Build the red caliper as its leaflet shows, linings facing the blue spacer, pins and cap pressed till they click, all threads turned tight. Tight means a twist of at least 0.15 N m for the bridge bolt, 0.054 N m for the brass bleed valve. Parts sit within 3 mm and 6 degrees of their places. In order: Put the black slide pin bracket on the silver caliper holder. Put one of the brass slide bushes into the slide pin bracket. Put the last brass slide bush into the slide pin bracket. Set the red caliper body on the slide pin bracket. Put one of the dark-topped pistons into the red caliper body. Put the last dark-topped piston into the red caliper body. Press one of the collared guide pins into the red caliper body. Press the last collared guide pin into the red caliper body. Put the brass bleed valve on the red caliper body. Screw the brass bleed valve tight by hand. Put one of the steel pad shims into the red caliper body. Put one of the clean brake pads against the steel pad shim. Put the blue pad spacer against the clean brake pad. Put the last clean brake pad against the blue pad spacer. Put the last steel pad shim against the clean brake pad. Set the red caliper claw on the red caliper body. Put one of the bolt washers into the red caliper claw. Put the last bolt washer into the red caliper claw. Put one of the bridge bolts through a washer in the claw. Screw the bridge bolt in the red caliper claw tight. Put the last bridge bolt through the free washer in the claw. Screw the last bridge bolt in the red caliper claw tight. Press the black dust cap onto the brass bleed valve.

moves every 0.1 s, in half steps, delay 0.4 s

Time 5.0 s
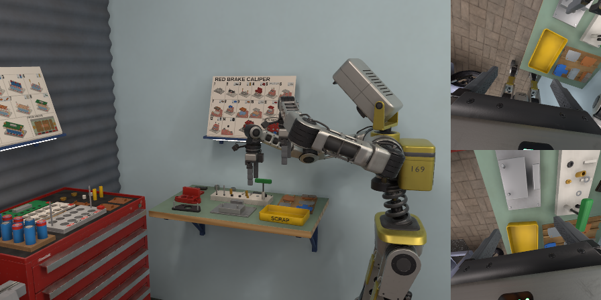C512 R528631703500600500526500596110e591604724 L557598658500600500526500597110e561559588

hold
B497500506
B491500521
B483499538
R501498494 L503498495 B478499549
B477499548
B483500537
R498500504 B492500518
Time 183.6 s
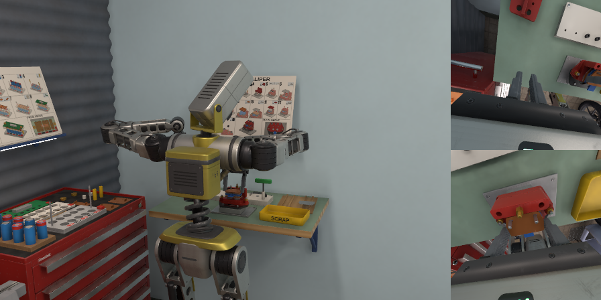C512 R507645711490596474593500463071e573584687 L448625733505599513593500463016e374577718

hold
hold
R500492500
R503476499
R516460500503498499500
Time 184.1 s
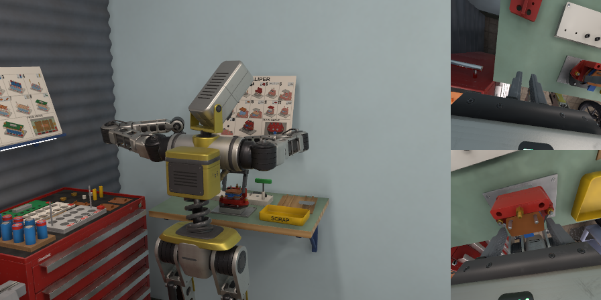C512 R507645711490596474593500463076e573585687 L448625733505599513593500463016e374577718

R541454500504496497500
R570462502506496497500
R594480503511496497500e560482448
R608500506516496495504e567486436
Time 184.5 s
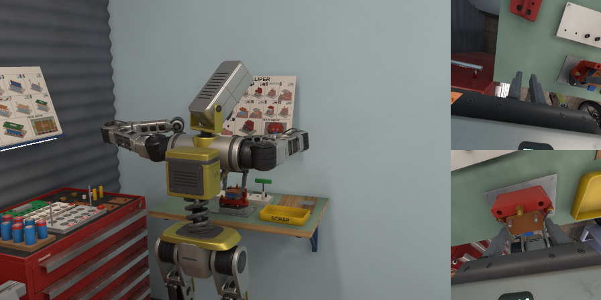C512 R507642711490596474593500463076e574582687 L448625733505599513593500463016e374577718

R612518508517496493500
R610530512518498492500
R606538514518498492500
R603544515517498493500
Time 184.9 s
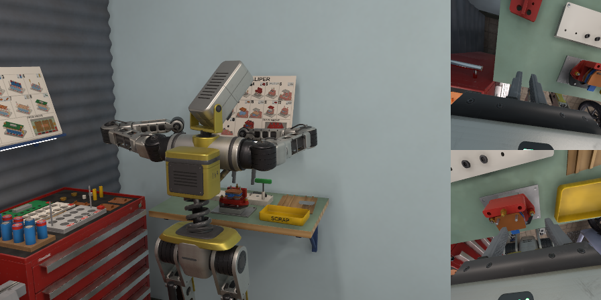C512 R523635711493598481594500466076e586578676 L448625733505599513593500463016e374577718

R602546522516500495500
R602546526515500494500
R599546527512500495500
R597542530
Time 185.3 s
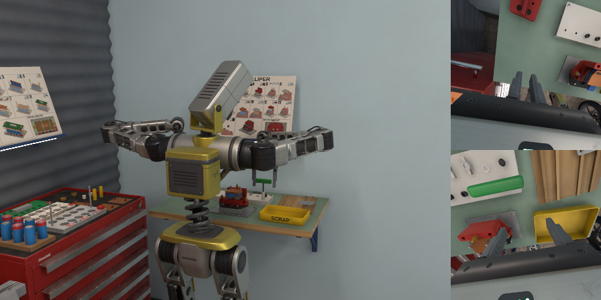C512 R546642714498600494595500468080e597581662 L448625733505599513593500463016e374577718

R598540533504500497500
R595534536501498498500
R586526535497496501500
R566520529495498502500e489504524
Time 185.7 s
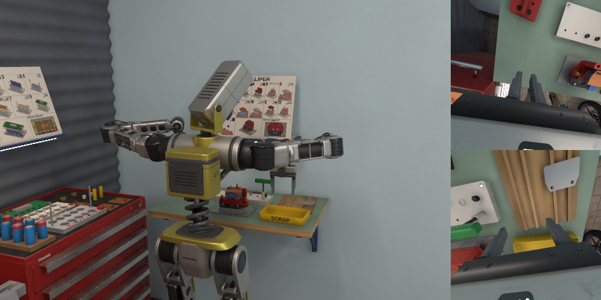C512 R568652719501600503595500468080e601586654 L448625733505599513593500463016e374577718

R543516521495498502500
R523510512
R511506506
hold
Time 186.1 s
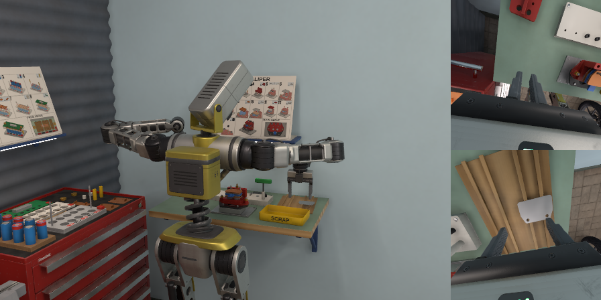C512 R585658725501600503595500469080e601589655 L448625733505599513593500463016e374577718

hold
hold
hold
R500508500
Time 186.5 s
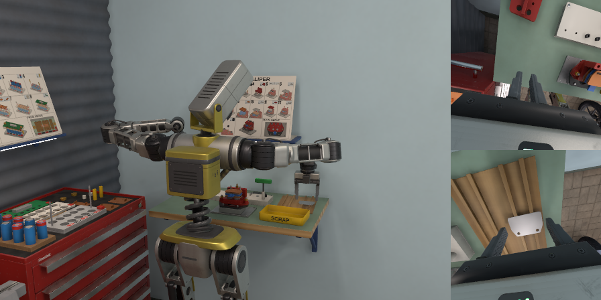C512 R592661728500600500595500470080e599589658 L448625733505599513593500463016e374577718

R499516502
R499520502
R500518500
R500512500
hold
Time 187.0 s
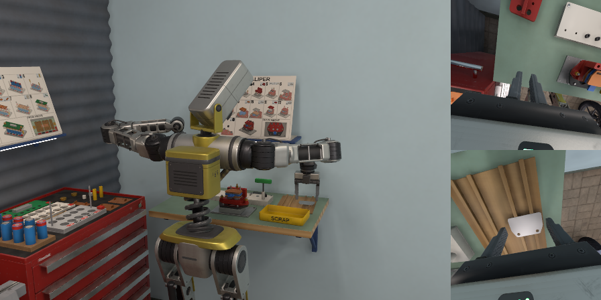C512 R592661728500600501595500470080e599590658 L448625733505599513593500463016e374577718

hold
R500500500498500499460
R500500500498500499460
R500500500500500500460
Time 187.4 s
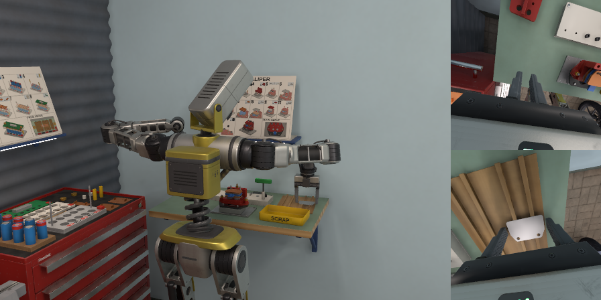C512 R592665729500600500595500470080e598591659 L448625733505599513593500463016e374577718

R500500500500500500490
R500500500499500502490
R498500499499500502490
hold
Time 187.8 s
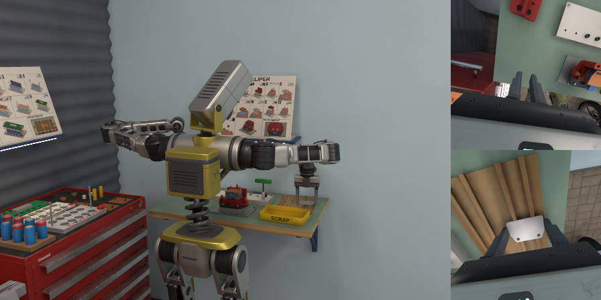C512 R592665729501600500595499470071e598591659 L448625733505599513593500463016e374577718

hold
hold
hold
hold
R496488498500504500500
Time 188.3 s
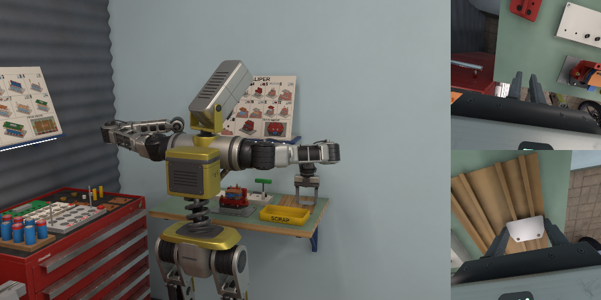C512 R591665728500600500595500470071e598591659 L448625733505599513593500463016e374577718

R491476495501510498500
R475468487503524499500
R459470475503540499500
R443470467504558497500
R435468465504568497500
R430468466503572499500
R430470469500574500500
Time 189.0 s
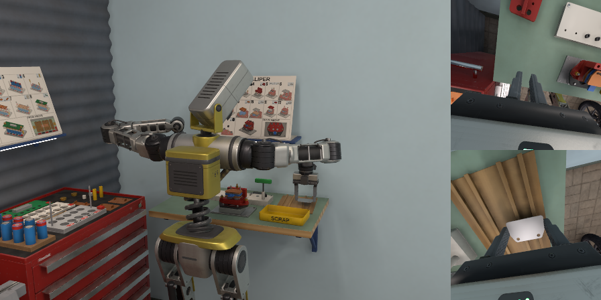C512 R588660726501600501591500458071e600589656 L448625733505599513593500463016e374577718

R431470472499576502500e495482509
R431470476499576502500
R432470479499574502500
R433472482499574502500
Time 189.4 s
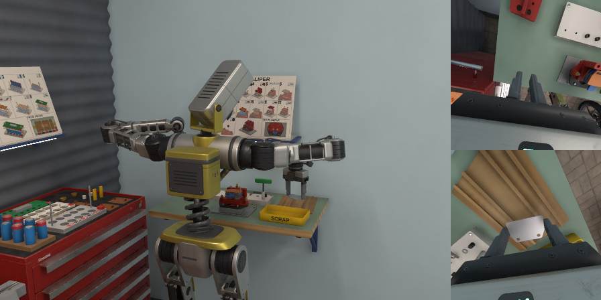C512 R574654719503600502560500420071e601586653 L448625733505599513593500463016e374577718

R432472486501576503500
R433472489501576503500
R434474491500574504500e481482531
R435476494500574504500
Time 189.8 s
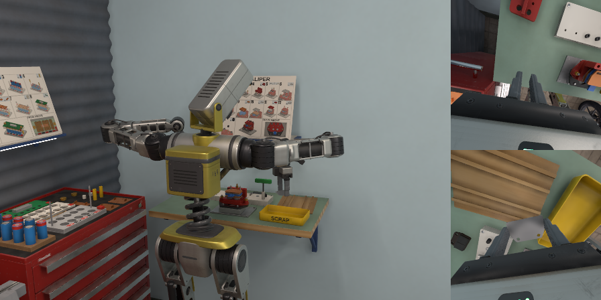C512 R559647714503600500510500400071e600583657 L448625733505599513593500463016e374576718

R435478494501576503500
R436478497502576501500
R435480499502574501500
R435482499502574501500
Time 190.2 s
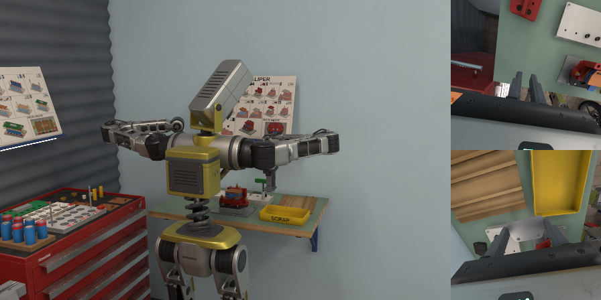C512 R547642712501600500463500407071e597581662 L448625733505599513593500463016e374577718

R436486500502574501500
R436490501502574501500
R436492501501576503500
R436496501499574502500
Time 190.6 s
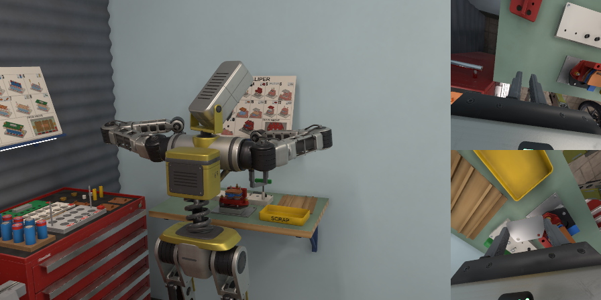C512 R531637711500600500416500446071e590577672 L448625733505599513593500463016e374577718

R440502501499568502500
R447506501498560499500
R463512500498544499500
R477516501499528502500
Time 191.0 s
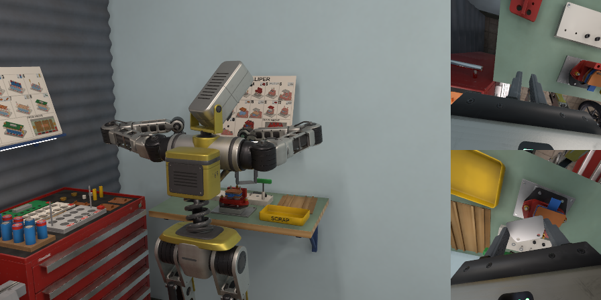C512 R518635711500600501400500498071e581575680 L448625733505599513593500463016e374577718

R488512500499514502500
hold
hold
hold
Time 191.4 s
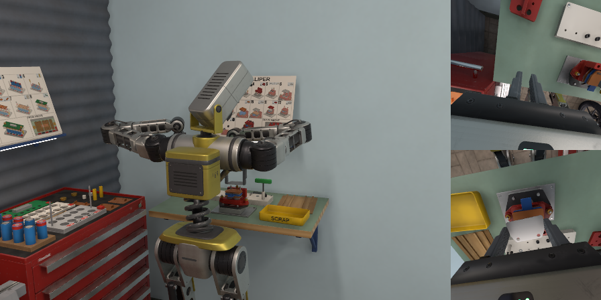C512 R508637712500600500406500535071e574575686 L448625733505599513593500463016e374577718

hold
hold
hold
R500502500
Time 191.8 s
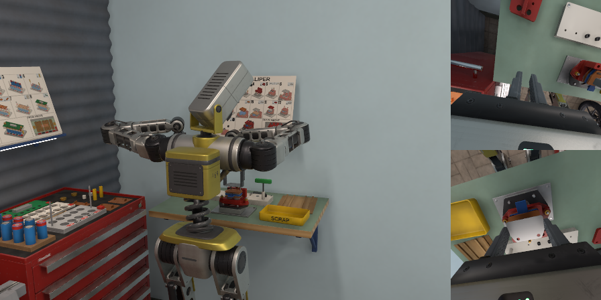C512 R507638712500600500408500539071e574576686 L448625733505599513593500463016e374577718

R500506500503500499500
R501508498
R501508498e500496500
R500508500
R499508502
R500508500
R500508500
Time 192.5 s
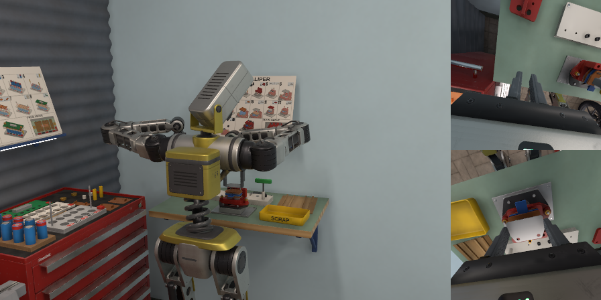C512 R507639712500600501408500539071e574576686 L448625733505599513593500463016e374577718

R500508500
R500508500
R500508500
R501510498500498500500
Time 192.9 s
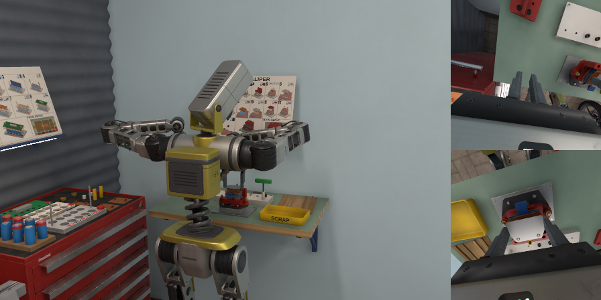C512 R507641712500600501408500539071e574576686 L448625733505599513593500463016e374577718

R501510498
R501510498500498500500
R500508500
hold
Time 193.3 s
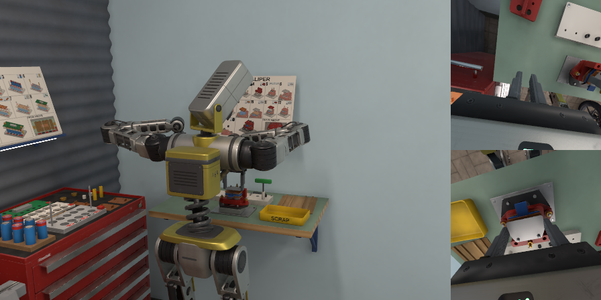C512 R507642712500600501408500539071e574577686 L448625733505599513593500463016e374577718

R500500500
hold
hold
hold
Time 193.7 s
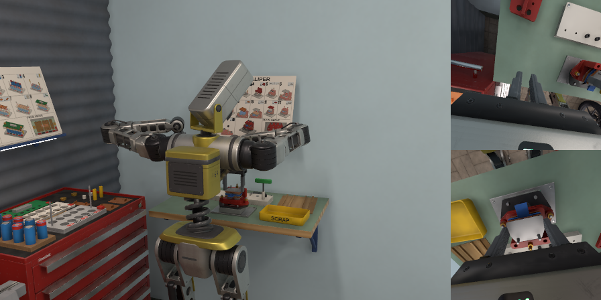C512 R507644711500600501407500538071e574578687 L448625732505599513593500463016e374577718

hold
hold
R500500500500500500510
R500500500500500500505
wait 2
L499500502500500500540
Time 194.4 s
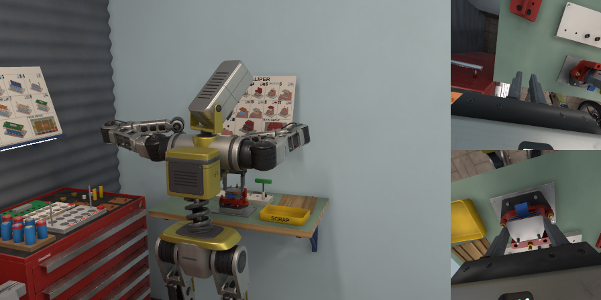C512 R507644711500600501407500538071e574577687 L448625733505599513593500463016e374577718

R503490499500498500500 L502504513500500500540
R508480498500494500500 L504512527499500502540
R521476491500480500500 L507526545496502503540
R534478484497464501500 L512542561495504502540
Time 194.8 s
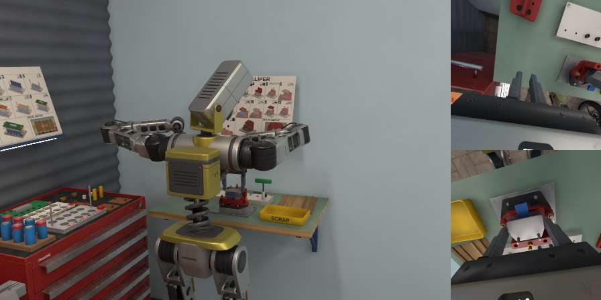C512 R507644711500600501407500538076e574577687 L448625733505599513593500463016e374577718

R546480477497446501500 L514552574494506503514
R555480475496434500500 L513560580491506504500
R555482475496430500500 L515562581491506504500
R552484476496428500500 L516562584492508502500e550500541
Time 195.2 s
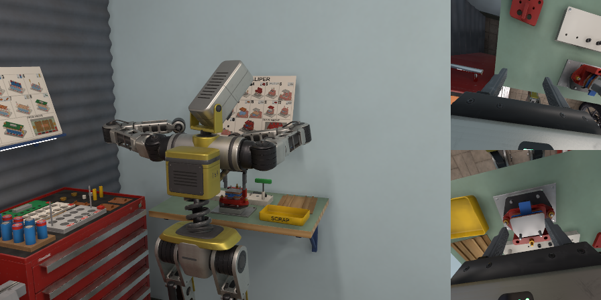C512 R510640710500600501404500528076e578576683 L449629740504599511592501462099e377577721

R549486477496428498500 L515560586494508503500e555502541
R548486478496428498500 L515558586495506502500
R545488479496428498500 L515556577497504501500
R543488480497428496500e525494466 L513550568500504500500
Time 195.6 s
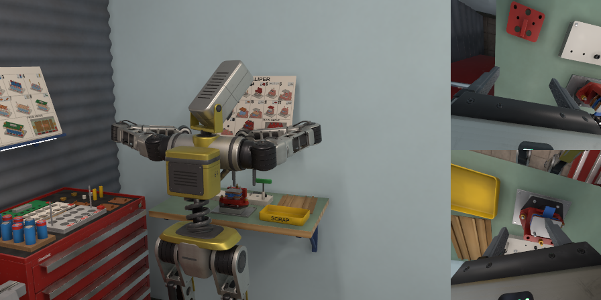C512 R520636706500600498401500487076e585575677 L452640754502600505591501458104e383578728

R540488481497428496500e523492467 L510540549500502500500
R540488481497428496500e521494466 L505528528
R540490481497428496500 L502516513
R541488484499426497500 L502506505
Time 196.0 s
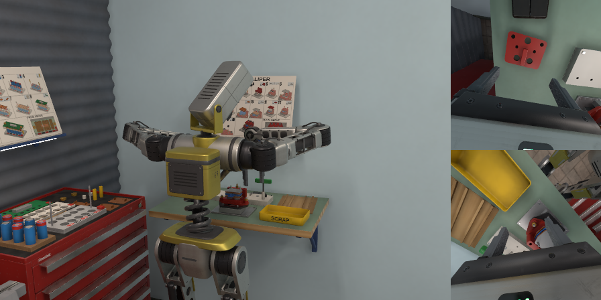C512 R530633701502600497421500439076e592576668 L455652772500600500589500454104e395581736

R541488484499426497500
R539488483500428496500
R538488484500428496500
R538488484500428496500
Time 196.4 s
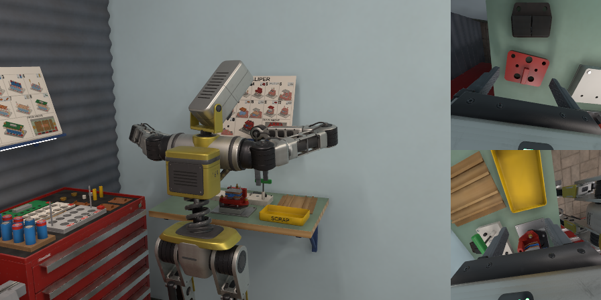C512 R539631697507600498463500407076e597575661 L456659779500600500588500453104e400583739

R541490484500428496500
R541490484502428496500e518504437
R541490484501428498500e517504432
R541490484502428496500e512506432
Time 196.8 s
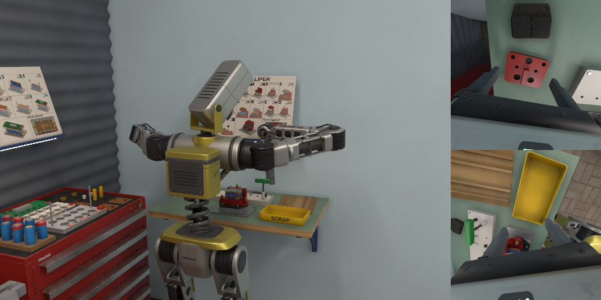C512 R547628693509600502516501401076e602576651 L457659779500600500588500453104e400583739

R539492483502432496500
R535492485501440498500
R527496488501456498500
R518502492501470498500
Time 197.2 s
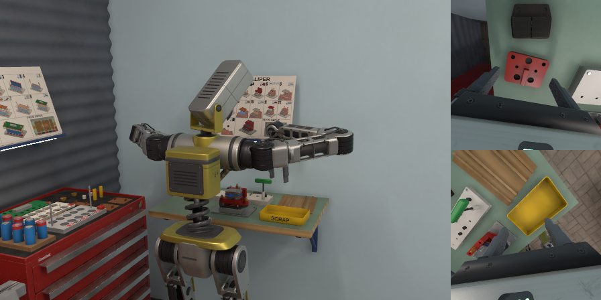C512 R557626689508599509568501427076e606577634 L457659779500600500588500453104e400583739

R509504496500484500500
hold
hold
hold
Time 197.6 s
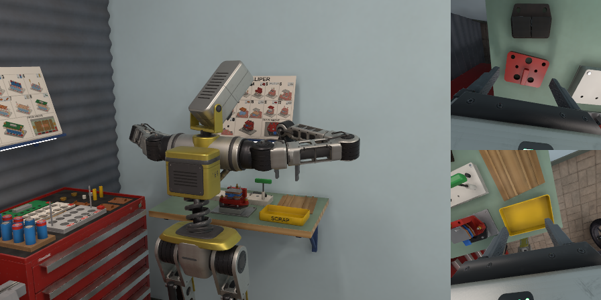C512 R563624686506599513590501456076e607579625 L457659779500600500588500453104e400583739

L500512500500502500500
L499524502
L499528502
L500526500
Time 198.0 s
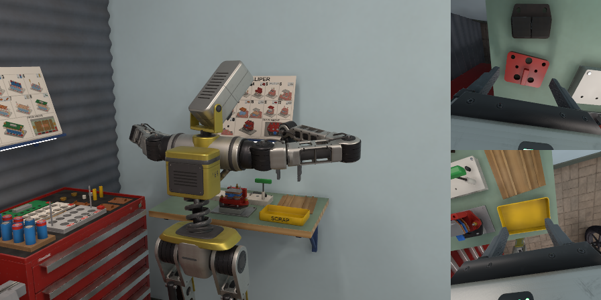C512 R564625686505599513593501462076e607580623 L457659779500600500588500453104e400583739

L500522500
L500520500
L500512500
L500506500
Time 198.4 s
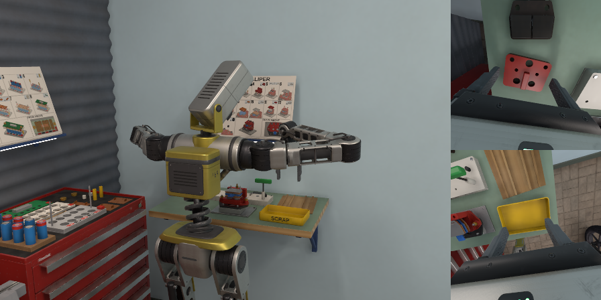C512 R564625686505599513593501462076e607580623 L457664779500600500588500453104e401585739

hold
L500500500500502500460
L500498500500502500460
L500498500500500500460
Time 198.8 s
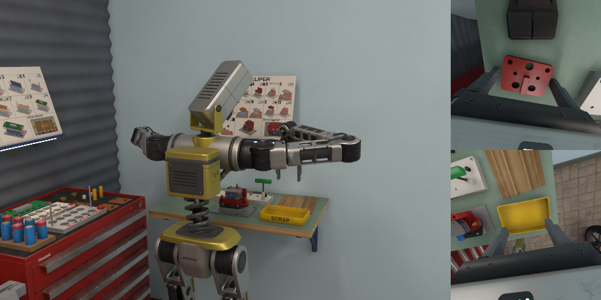C512 R564625686505599513593501462076e607580623 L457667779500600500588500453104e402586740

L500498500500500500490
L500498500500500500490
L500500500500500500490
hold
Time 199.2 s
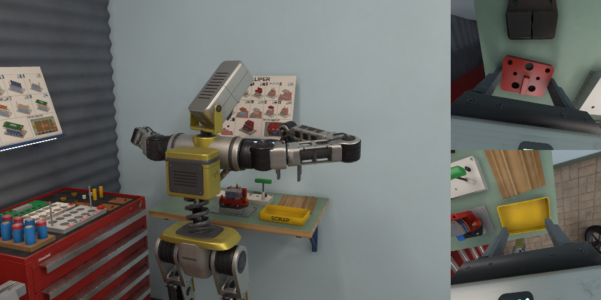C512 R564625686505599513593501462076e607580623 L456667779500600500588500452091e402586740

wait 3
L501488498
L505476491
L518468476503498499500
L528466456504498497500
L541462438504500497500
L550458425504500497500
L553454420503498499500
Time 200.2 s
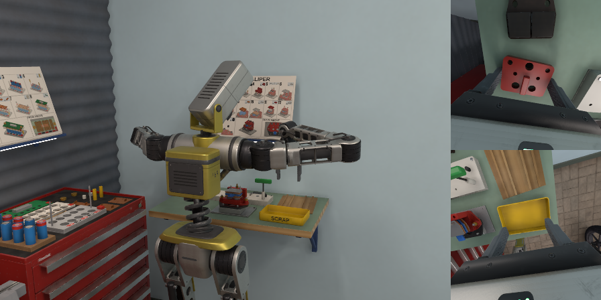C512 R564625686505599513593501462076e607580623 L457664778500600500588500452091e401585739

L553450420
L555448420e531468510
L558448422497498501500
R500500500 L560450423
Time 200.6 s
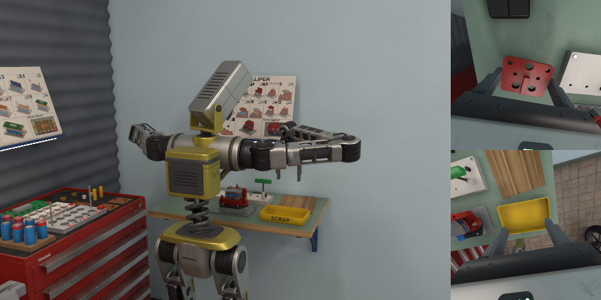C512 R564625686505599513593501462076e607580623 L466656764502600504588500453091e400581739

L562452424495498502500
L563456425495496502500
L568462425495496502500
L573470424497496501500
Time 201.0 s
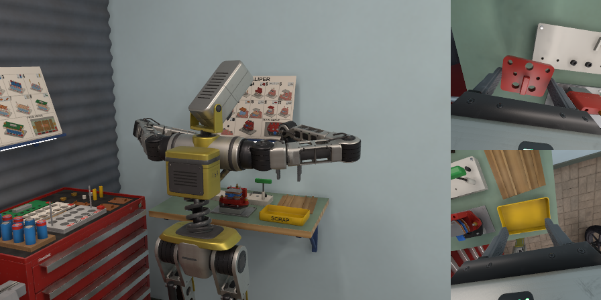C512 R564625686505599513593501462076e607580623 L476646749501600504589501454091e406576740

L572480426497494501500e589476503
L570492431498494499500
L560500439499494497500
L544506458
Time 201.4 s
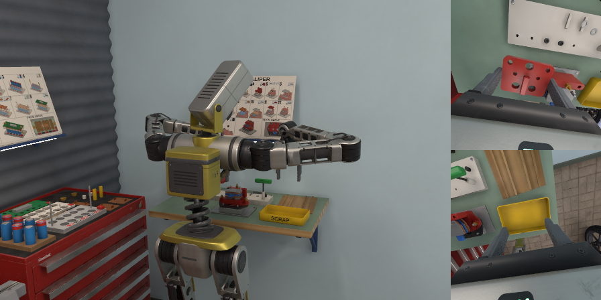C512 R564625686505599513593501462076e607580623 L490637733500600501590500456091e420571743

L527510476500498500500
L513508489
hold
hold
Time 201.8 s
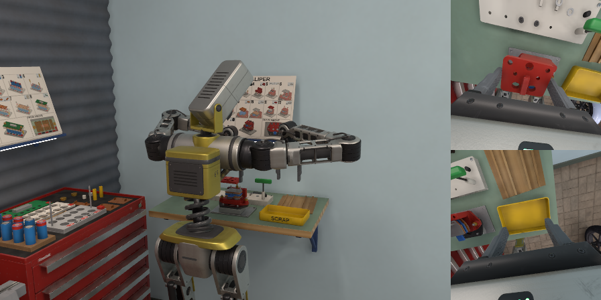C512 R564625686505599513593501462076e607580623 L506635717500600500592500460091e440568743

hold
hold
hold
hold
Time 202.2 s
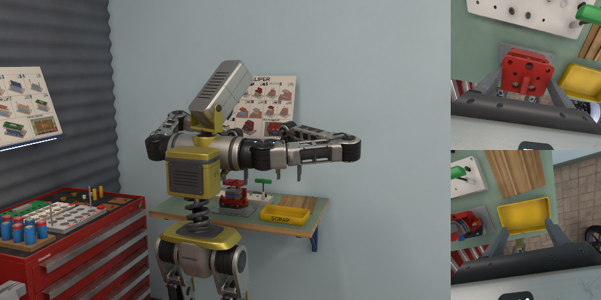C512 R564625686505599513593501462076e607580623 L508636715500600500592500461091e443569743

L500502500
L500506500
L500508500
L500508500
L500506500
L500506500
L500506500
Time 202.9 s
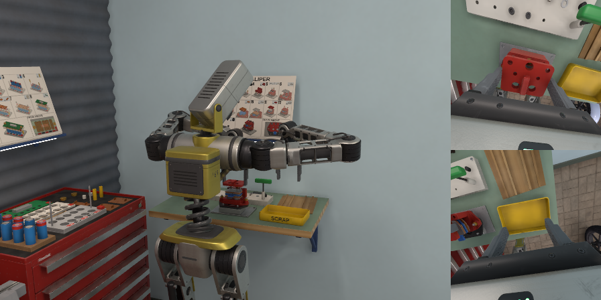C512 R564625686505599513593501462076e607580623 L508638715500600500592500461091e443569743

L500508500
L501508498
L501508498501498498500
L500510500
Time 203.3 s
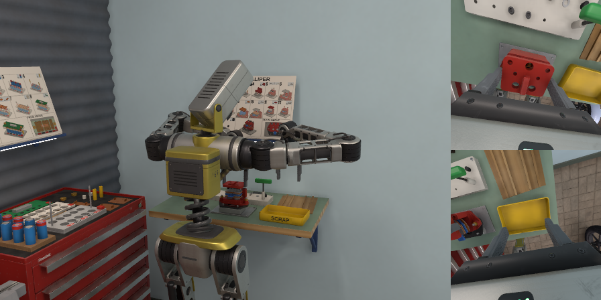C512 R564625686505599513593501462076e607580623 L508639715500600500592500461091e443570743

L500510500500498500500
L500510500
L501510498
hold
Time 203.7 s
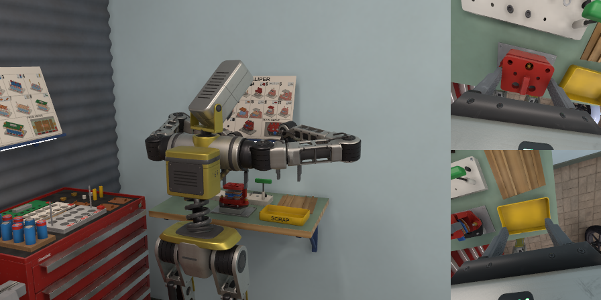C512 R564625686505599513593501462076e607580623 L508641715500600500592500462091e443571743

L500502500
hold
hold
L500502500500500500510
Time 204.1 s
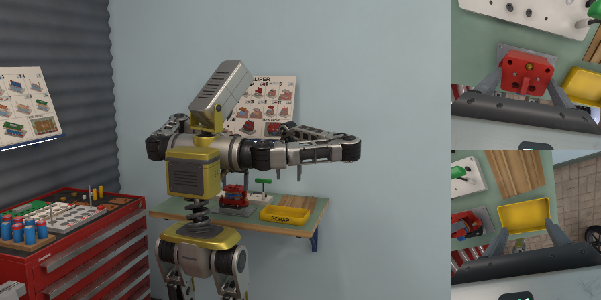C512 R564625686505599513593501462076e607580623 L508643715500600500593500462091e444572743

L500502500500500500505
hold
hold
L500492500
L500480500
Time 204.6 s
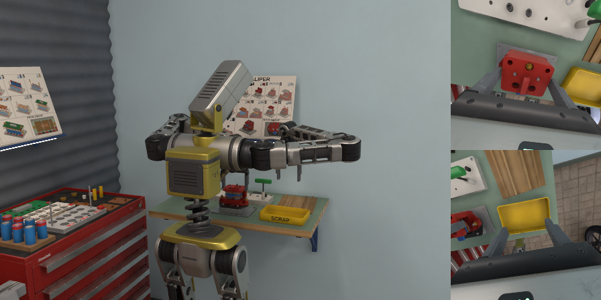C512 R564625686505599513593501462076e607580623 L508643715500600501593500462099e444572743

L500470500
L501468503
L505472516503494499500
L508482539508486498500
L512490566516474495500e493480496
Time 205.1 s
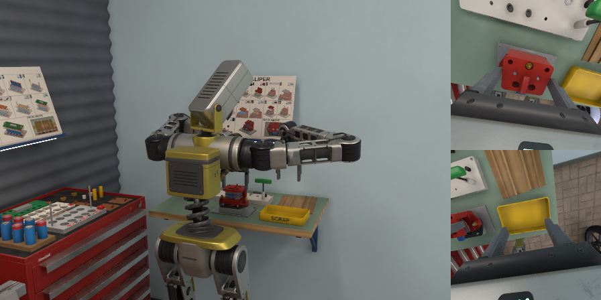C512 R564625686505599513593501462076e607580623 L508641715500600500593500462096e443571743

L516498588526464494500
L523506599532460495500
L529516602534458496500
L537530591531468497460
